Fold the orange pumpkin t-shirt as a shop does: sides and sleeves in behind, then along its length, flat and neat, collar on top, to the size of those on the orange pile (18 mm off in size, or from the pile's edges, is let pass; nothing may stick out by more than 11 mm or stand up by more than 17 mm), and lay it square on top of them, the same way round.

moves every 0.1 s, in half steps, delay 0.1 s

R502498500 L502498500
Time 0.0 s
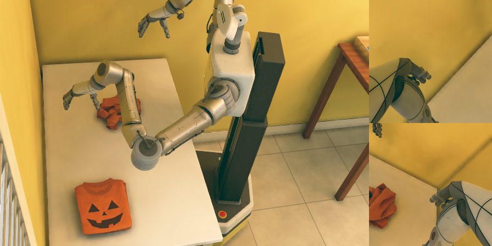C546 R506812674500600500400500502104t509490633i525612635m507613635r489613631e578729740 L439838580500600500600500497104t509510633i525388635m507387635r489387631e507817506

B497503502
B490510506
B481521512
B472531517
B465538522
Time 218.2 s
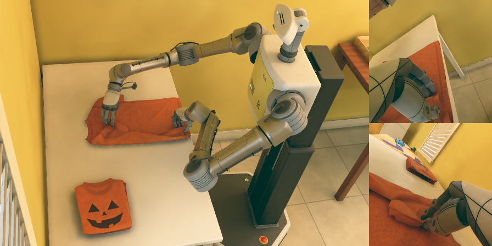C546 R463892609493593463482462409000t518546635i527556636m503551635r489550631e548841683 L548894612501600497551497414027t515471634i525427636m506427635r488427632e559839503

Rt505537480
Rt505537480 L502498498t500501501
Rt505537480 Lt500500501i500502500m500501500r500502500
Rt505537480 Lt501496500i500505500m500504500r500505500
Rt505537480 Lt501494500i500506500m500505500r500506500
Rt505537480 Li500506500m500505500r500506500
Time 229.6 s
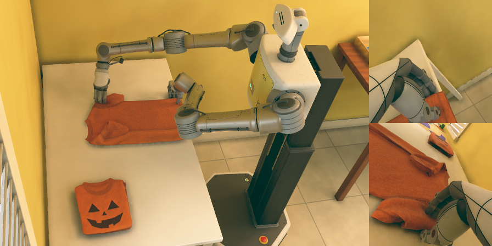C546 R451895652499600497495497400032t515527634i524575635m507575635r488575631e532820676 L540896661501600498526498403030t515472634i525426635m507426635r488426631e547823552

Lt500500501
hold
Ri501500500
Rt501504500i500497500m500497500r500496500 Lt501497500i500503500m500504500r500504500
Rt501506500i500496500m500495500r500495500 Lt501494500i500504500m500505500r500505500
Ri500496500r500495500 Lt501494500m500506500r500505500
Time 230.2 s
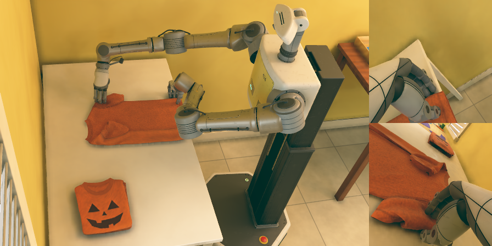C546 R451896652499600497495497400029t515528634i525573635m507573635r488573631e532820675 L540896661501600498526498403027t515471635i525427635m507428636r488428631e547823552

Rt501505500i500495500m500495500r500495500 Lt501494500i500504500m500506500r500505500
Rt501504500i500495500m500495500r500495500 Lt501494500i500504501m500506500r500505500
Rt501504500i500495500m500495500r500495500 Lt501494499i500504500m500506499r500505500
Rt501504500i500495500m500495500r500495500 Lt501494500i500505500m500506500r500506500
Rt501504500i500495500m500495500r500495500 Lt501494500i500506500m500505500r500506500
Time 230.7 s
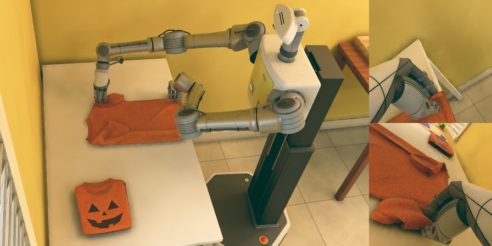C546 R451896651499600497495497400015t516535634i525566635m507566635r489565631e532820675 L540895661501600498526498403011t516463635i525434636m507438635r488436632e547823552

Rt501505500i500495500m500495500r500495500 Lt501495500i500505500m500505500r500506500
Rt501505500i500495500m500495500r500495500 Lt501493500i500506500m500506500r500506500
R506496500t501505500i500494500m500495500r500495500 Lt501493500i500506500m500505500r500506500
Rt501505500i500494500m500495500r500495500 Lt501493499i500506499m500506499r500506500
R506498500t501505500i500493500m500494500r500494500 L502500500t501496499i500508499m500506499
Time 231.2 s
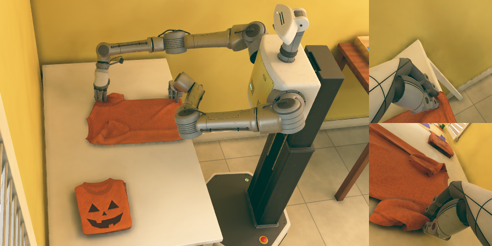C546 R451895651499600497495497400002t517541635i525559636m507559636r489558632e532820675 L540895661501600498526498403000t517459636i525441636m507444637r488445632e547823552

Rt501506500i500493499m500494500r500494500 Lt502488497i499506498m499504498
Rt501507499i499493498m500494499 Lt503473490i497513495m499508496
Rt502512496i498492497m499496498 Lt505459481i495519491m499512493
Rt503528489i496484494m499491495 L502500498t506456477i495522489m499514492
Rt505540481i494477490m499487493 Lt506456477
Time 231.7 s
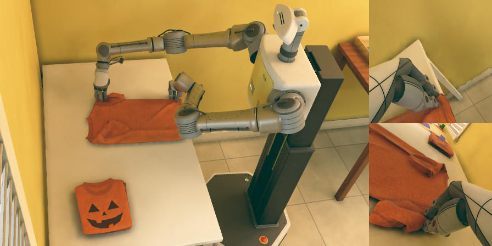C546 R451895651499600497495497400000t517541636i526556636m507555636r489551632e532820676 L540895661501600498526498403000t517457636i526444636m509444637r488448632e547823552

Rt506542478i492476488 Lt506456477
Rt506542478m497487493 Lt506457477i495522489
Rt506543478 Lt506457478
Rt506542478 Lt506457478
Rt506541478i492476488 Lt506457478
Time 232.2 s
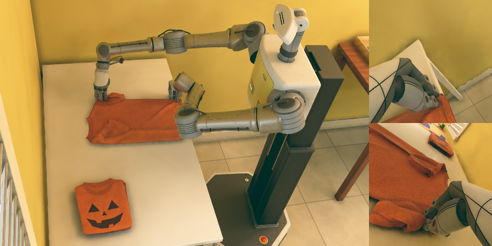C546 R451895652499600497495497400000t517544635i527556636m506554636r489551632e532820676 L540895661501600498526498403000t517457636i525444636m509444637r488448632e547823552

Rt506541478m500487493 Lt506457478
Rt506541478 Lt506457478
Rt506541478m500487493 Lt506457478
Rt506541478 Lt506457478
R506500498t506541478 Lt506457478
Rt506541478 Lt506457478
Rt506541478 Lt506457478
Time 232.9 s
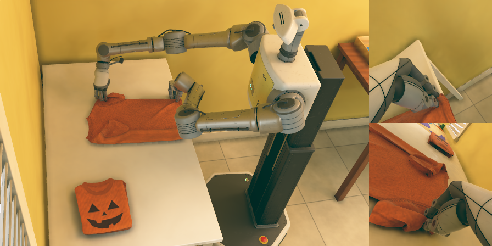C546 R451895652499600497495497400000t517543635i526556636m509554636r489551632e532820676 L540895661501600498526498403000t517457636i525444636m509444637r488448632e547823552

Rt506541478 Lt506457478
Rt506541478 Lt506457478
Rt506541478 Lt506457478
R506494498t506541478 L502496498t506457478
R506488496502498500500t506541478 L504490496502500502500t506457478
R508476492504496500500t506541478 L504482494506502502500t506457478
R507464486506496500500t506541478 L504474490508502502500t506457478
R509460484508496500500t506541478 L506472488508502502500t506457478
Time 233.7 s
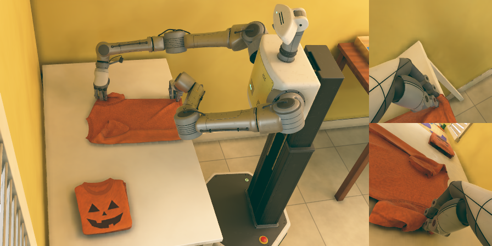C546 R451893651499600498497498400000t517544635i526556636m509554636r489551632e532820677 L541894661500600500525500403000t517457636i525444636m509444637r488448632e547823550

R509460482508494498500t506541478 L505472486506502502500t506457478
R507466482506494498500t506541478 L505474484506502502500t506457478
R505468480506496500500t506541478 L505478484508502502500t506457478
R509472476508496500500t506541478 L505482482508502502500t506457478
R509474472510496500500t506541478 L507482480508500502500t506457478
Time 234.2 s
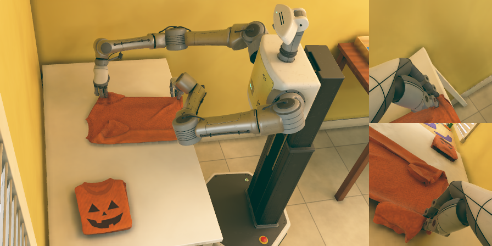C546 R452885647500600505501505400000t517544635i526556636m509554636r489551632e533818681 L541887658498600507523507403000t517457636i525444636m509444637r488448632e545823543

R509476468510496500500t506541478 L507482476508500502500t506457478
R509476464508496502500t506541479 L507484474508502502500t506457478
R511476462508496502500t506541479 L507486472508502502500t506457478
R511480462510496500500t506541479 L507488470508502502500t506457478
R511484462510496500500t506541479 L509490470508502502500t506457478
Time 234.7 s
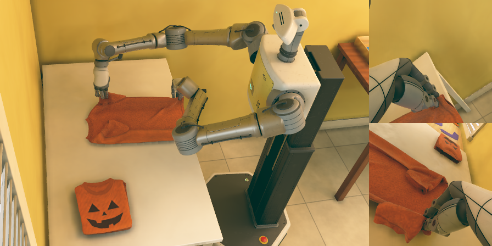C546 R453879639499599513505513401000t517544635i526556636m509554636r489551632e533817681 L542883652497599514522515404000t517457636i525444636m509444637r488448632e546826533

R510488460510496500500t506541479 L509492470508500502500t506457478
R511492462510494502500t506541479 L507494472508500502500t506457478
R509496462508494502500t506541478 L509498472510500502500t506457478
R508500460508496502500t506541478 L509502470510500502500t506457478
R510504458510496502500t506541478e489494468 L509506468510500502500t506457478
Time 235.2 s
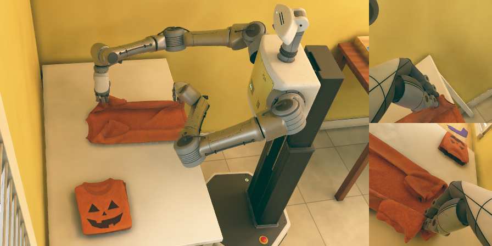C546 R455877630498598522509522403000t517544635i527556636m509555636r489551632e531816676 L544881645495597522521523405000t517457636i525444636m509444637r488448632e549831522

R510506458510494502500t506541478 L507506468510500504500t506457478
R510508460510494502500t506541478 L507508470510500504500t506457478
R511510464510496502500t506541478 L509510472510500502500t506457478
R509510468510496502500t506541478 L507510474510500502500t506457478
R509514470508496502500t506541478 L507512478508500502500t506457478
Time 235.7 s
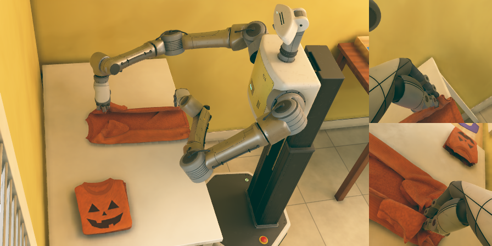C546 R457879620496595531513531406000t517544635i527556636m509555637r489551632e528816669 L545883638493595531521532408000t517457636i525444636m509444637r488448632e556838511

R507516474508496502500t506541478 L505516480508500502500t506457478
R507522478506496502500t506541478 L505518484508500502500t506457478
R507526480506496502500t506541478 L505522484506500502500t506457478
R507530482t506541478 L505524486506500502500t506457478
R505530486506498502500t506541478 L506526488506500502500t506457478
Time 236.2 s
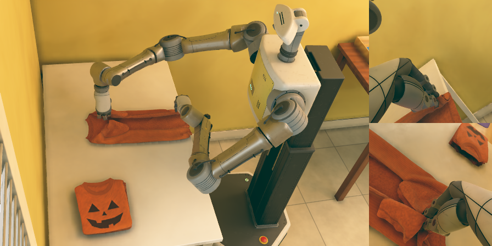C546 R458885613494593537516537409000t517544635i527556636m509555637r489551632e528818662 L546888633491592538520539410000t517457636i525444636m509444637r488448632e564845505

R506528490t506541478 L504522492506500502500t506457478
R504520492504498502500t506541478 L504516494t506457478
R504512496t506541478 L502510496502500500500t506457478
R504504498t506541478 Lt506457478
Rt506541478 Lt506457478
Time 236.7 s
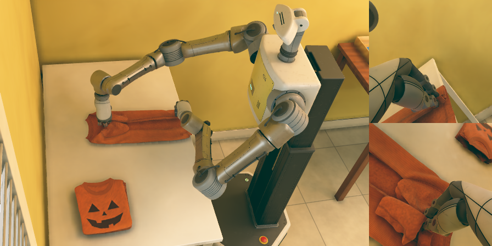C546 R458891611493591540517541410000t517544635i527556636m509555637r489551632e528821657 L547893631491591541520542412000t517457636i525444636m509444637r488448632e570850502

Rt506541478 Lt506457478
Rt506541478 Lt506457478
Rt506541478 Lt506457478
R502498500t506541478 Lt506457478
R500500502t506541478 Lt506457478
Rt506541478 Lt506457478
Rt506541478 Lt506457478
Rt506541478 Lt506457478
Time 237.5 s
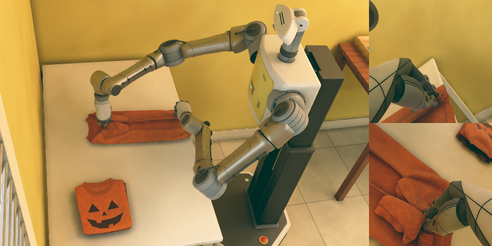C546 R458892611493591540517541410000t517544635i527556636m509555637r489551632e528821657 L547893631491591541520542412000t517457636i525444636m509444637r488448632e570850502

Rt506541478 Lt506457478
Rt506541478 Lt506457478
Rt506541478 Lt506457478
Rt506541478 Lt506457478
Rt506541478 Lt506457478
Rt505540478 Lt506457478
R502496500496500498500t504531485i494482492m497492494r500504500 L502498498496500500500t504467484i496516492m497509494r500496500
R502494500490500498500t500509495i498499498m499504498r500511500 L504498496490500498500t501490494i499499498m498497497r500492500e470472503
R504494500488500498500t498491499i498509499m499512499r500516501 L504498496488502498500t499509498i500489499m499489498r500480502
R504496502488500498500t498486500i497514500m499513500r500510499 L502498496488502498500t498513499i502489499m500487499r500485500
R504494500488500498500t497484500i498514499m499512500r500509500 L502496496488500496500t497516500i501489500m499488501r500492499
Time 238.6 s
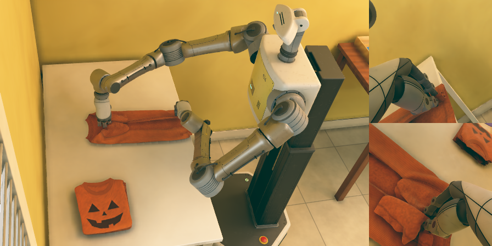C546 R458891611493593535517536408000t518544634i527559636m507560635r488561632e528821658 L547893630492593536520537409000t518456633i524439635m507440634r488439632e565846503

R502494500490500498500t499492500i498508500m499505500 L504496494486500497500t499507501i501495501m499496501r500498499
R502494500490500496500t500499500i499502500m500501500 L504496494486500497500i500499500
R504494500488500496500m500499500 L502496494488500498500i500501500
Ri500498500 L502498496492500498500t500499500
Ri500499500 L504498498
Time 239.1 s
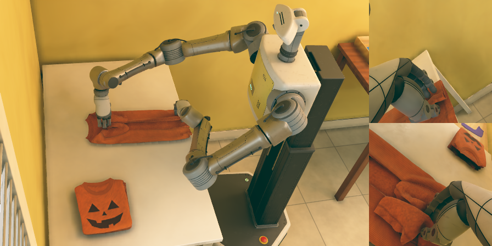C546 R458891611496597525518525405023t515531634i525570635m506570635r488570632e529821660 L547893629494597525521526406023t515469634i525430635m506430636r488430632e558838505

hold
hold
R502494498 L502496498
R502478498494504500500 L504484492496498500500
R504460496488508500500 L505468484494492498500
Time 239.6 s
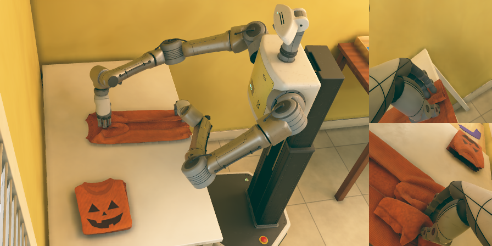C546 R458891611496597524518524405022t515532634i525569635m506570635r488570632e529822661 L547893628495597524521524405022t515469634i525430635m506430636r488430632e557837506

R504450498486512499500 L507456474490486496500
R504452498484516499500 L507452462490482496500
R500460502488518500500 L504456450492478498500
R498470508492518500500 L498462440494476498500
R497476514494518500500 L491464430496476498500e512484445
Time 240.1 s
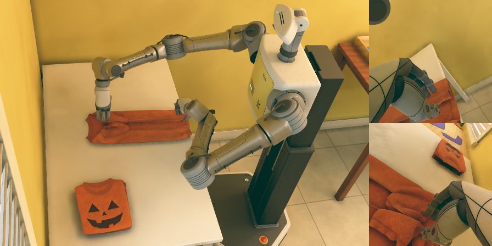C546 R458880610498599513507513401022t515532634i525569635m506570635r488570632e531821669 L548883620494599516534517408022t515469634i525430635m506430636r488430632e556833500

R495478520494516500500e505494526 L485466425496476498500e514478439
R495480524494516500500 L479468423496474498500e518476437
R493482528494516500500 L475470419496474498500e522472437
R493486530494516500500 L469474419496474498500e522470437
R493486532494518500500 L463478419496474498500e520468441
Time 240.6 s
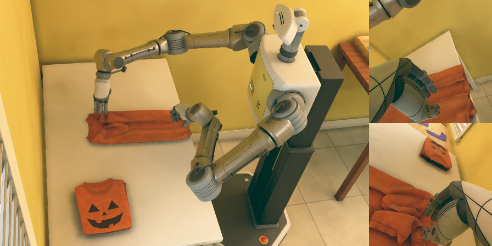C546 R456875615500600508492507401022t515532634i525569635m506570635r488570632e533821677 L543874600493599512554514417022t515469634i525430635m506430636r488430632e561828485

R493488532494518500500 L459482426496474498500
R493488532494516502500 L457484432496476498500
R493490530494516502500 L456486442496476498500
R493492528494518500500 L454490450498476498500
R493492528496518500500 L450494462498478500500
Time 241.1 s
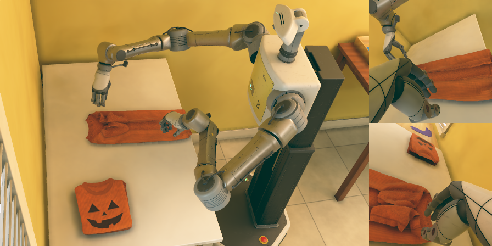C546 R454872624500600502476502403022t515532634i525569635m506570635r488570632e536821685 L532870581493599507572510432022t515469634i525430635m506430636r488430632e566821472

R495492526496518502500 L447498468498482500500
R495492524496518502500 L443498472498484500500e492482498
R495492524496520502500 L443498474498486500500e490480498
R497494522496520502500 L439498474500488502500e490484502
R497492522496520502500 L435498475500488502500
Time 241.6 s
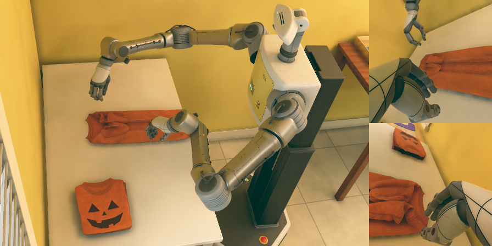C546 R451871631499600498460498409022t515532634i525569635m506570635r488570632e540823690 L517869572493600505583508444022t515469634i525430635m506430636r488430632e566817470

R495492522498520502500 L431498475500488500500
R495494522498520502500 L429498475500488500500
R497494522496520502500 L425496475500488502500
R497494522496520504500 L425498475500488502500
R497496522498518504500 L427498479500488502500e479488519
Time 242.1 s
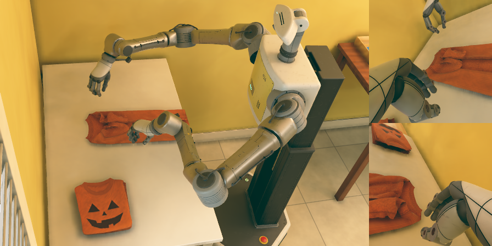C546 R450869636497600495444494418022t515532634i525569635m506570635r488570632e544824696 L498869566493600504588508454022t515469634i525430635m506430636r488430632e563814472

R497496518498516502500 L433496481500490502500
R498498512498512500500 L447496486500492502500
R500498508498510502500 L462498489500494502500
L482498495
R502496502 L496498496
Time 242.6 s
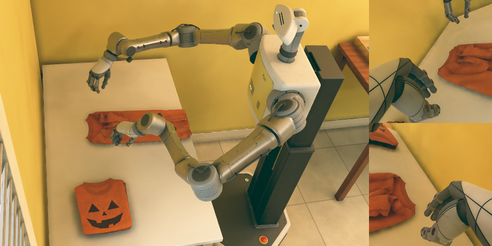C546 R448869641494600494433492426022t515532634i525569635m506570635r488570632e547826699 L482869562492600503592508461022t515469634i525430635m506430636r488430632e559812476

R502496500500500500500
hold
Ri500501500
Rt501508500i501514502m500505502r500502500
Rt506532494i503541498m500531506r500516503
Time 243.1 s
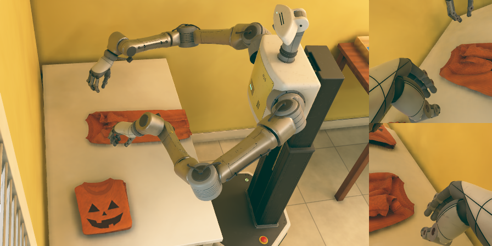C546 R448869641494600494433491427022t515532634i525570636m506570635r488570632e547826699 L481869561492600503592509461022t515469634i525430635m506430636r488430632e558812476

R504498498t511555481i503562486m500566497r498538502
Rt512559471i503566470m499577481r495566488
Rt509540475i501540477m498562469r493568471
Rt505521483i500518486
Ri500508492m499513488r497518484
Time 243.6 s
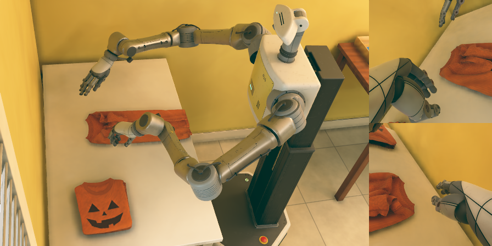C546 R448869641494600494433491427040t529598608i529649611m505659617r483645616e547826699 L481869561492600503592509461022t515469634i525430635m506430636r488430632e558812476

Rt501504497m500504496r499506494
Rt501503497
Ri500501498 Lt501492500i501488502m501495502r500499500
Lt506467494i503458498m501469505r500484503
Lt511445481i503434484m500434496r498462502
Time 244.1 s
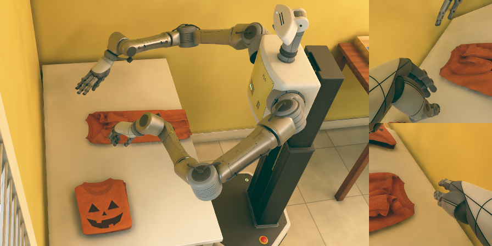C546 R448869641494600494433491427040t530604601i529654605m505666610r481657605e547826699 L481869561492600503592509461023t516464634i526423637m507427637r488429632e559812476

Lt513439469i502433470m498423481r495434487
Li501459475m498443475r493432471
Lt506476480i500482484
Lt502492493i500494493m499489490
Lt501497497i500496496m499492492r499495494
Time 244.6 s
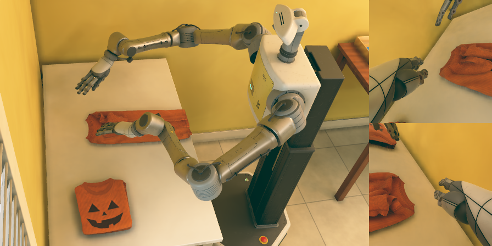C546 R448869641494600494433491427040t530605601i529655604m505666610r481657605e547826699 L481869561492600503592509461036t530397603i529348608m505341617r481347608e558812476

L500498502m500494494r500498498
R506502496498506502500 L494502508500496502500
R512508490498510504500 L485508517500494506500
R517518483496516508500 L475516529502490508500
R519522479494522510500 L465522537502486512500
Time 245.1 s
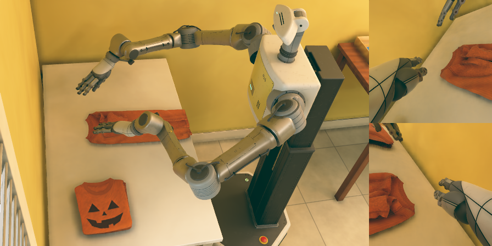C546 R449870640491599493429489430040t530605601i529655604m505666610r481657605e549828699 L478870564489599503593511464040t530396601i529345605m505334610r481343605e558814478

R521528477492524510500 L465526537503486514500
R519530479492524512500 L467530535503486514500
R517532479492522512500 L469532533505486514500e496546556
R515534479494522512500 L471534533505484514500e498546558
R515536479494524512500 L473534531503484514500
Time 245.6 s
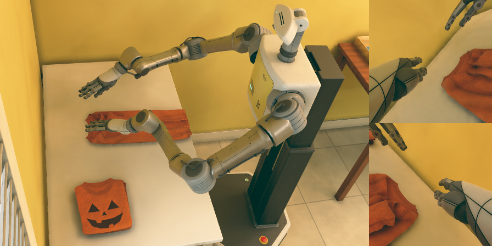C546 R453878635480597489418477448040t530605601i529655604m505666610r481657605e559842697 L468878574478598504595522477040t530396601i529345605m505334610r481343605e555826492

R513538479494524512500 L477538527503486514500
R511538482494524510500 L481538525503486516500
R511540484494524510500 L485540523503486514500
R509542484494522510500 L489542520503486514500
R507544486496518510500 L491544518502488512500
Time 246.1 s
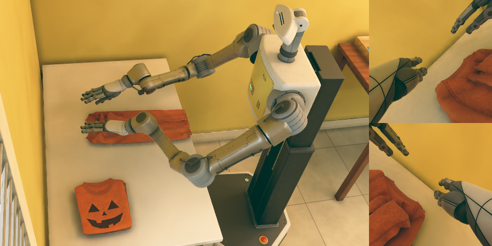C546 R455889630468594489411467469040t530605601i529655604m505666610r481657605e570859684 L462888581467594503594533490040t530396601i529345605m505334610r481343605e557838506

R505546486498510506500 L491546516e508524546
R501548486 L493546514e502514540
R500548488 L494544510e503512536
R500544490 L496542510e505514536
R500534494 L498534506e505510530
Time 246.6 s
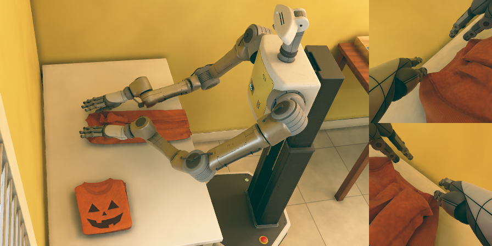C546 R455902627465593490410463475040t530605601i529655604m505666610r481657605e576867673 L459901585463593502593537494040t530396601i529345605m505334610r481343605e560844517

R500522494 L502524502e503508522
R500510496 L502512500e502504512
R502502498 Le500502508
L502498498
hold
hold
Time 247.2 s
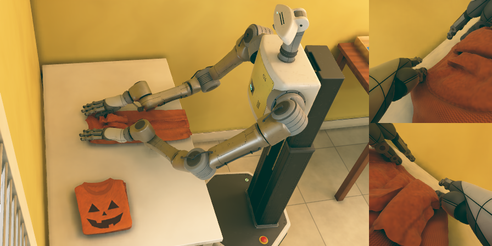C546 R455906626465593490410463475040t530605601i529655604m505666610r481657605e577868670 L459906586463593502593537494040t530396601i529345605m505334610r481343605e561846521

hold
R500498498
hold
R500496498
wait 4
R502502498 L502500498
